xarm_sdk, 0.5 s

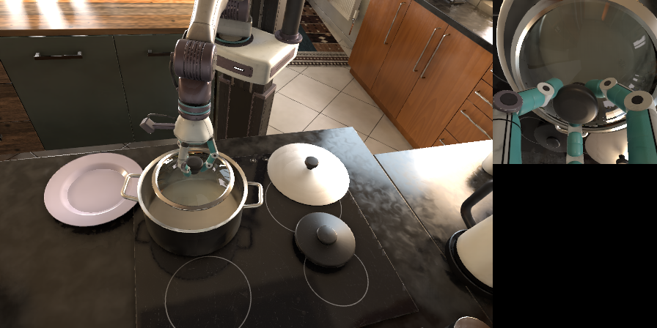R 536 212 177, 18 8 -98, -97 -13 -19, 25, tips 0 -20 122, 15 9 120, -18 10 122. Camera 903 501 692, -63 -28 -73, -51 86 10
arm.set_servo_cartesian([536.2, 212.0, 177.2, -169.0, 3.0, -82.0])
arm.set_gripper_position(177)
arm.move_thumb(0.0, -19.6, 122.0)
arm.move_index(15.2, 8.8, 120.3)
arm.move_middle(-17.5, 10.1, 121.6)

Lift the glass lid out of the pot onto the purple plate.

arm.set_servo_cartesian([561.8, 111.8, 217.1, -169.1, 2.9, -93.5])
arm.set_gripper_position(71)
arm.move_thumb(0.0, -4.9, 114.6)
arm.move_index(1.4, 0.5, 112.7)
arm.move_middle(0.5, -1.9, 111.6)
